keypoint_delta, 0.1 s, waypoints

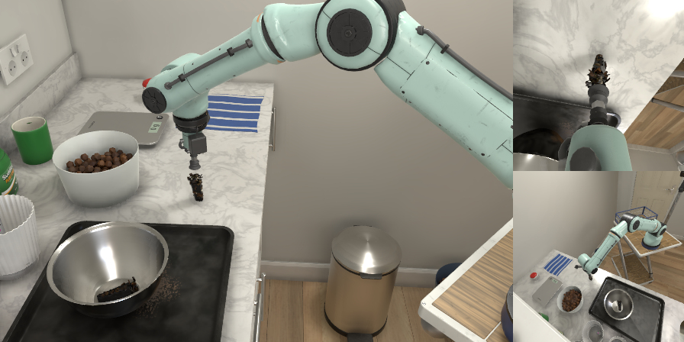R -128 558 844, 0 100 -1, 90 0 44, 40. Camera 647, 0 56 83, 100 0 0

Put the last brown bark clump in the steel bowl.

R501531499535501519463500484
